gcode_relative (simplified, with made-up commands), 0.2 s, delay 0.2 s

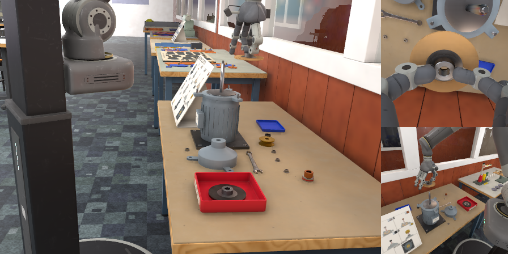R 614 -73 347, 1 0 -100, 38 92 0, 22, tips 0 -24 158, 30 100 175, 0 21 160, -30 99 175. Base. Camera -317 -1035 488, 55 77 -31, 82 -57 4

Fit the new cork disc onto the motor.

G91 G1 X-16.4 Y25.5 Z1.9 A-0.4 B0.2 C0.4 S7.0
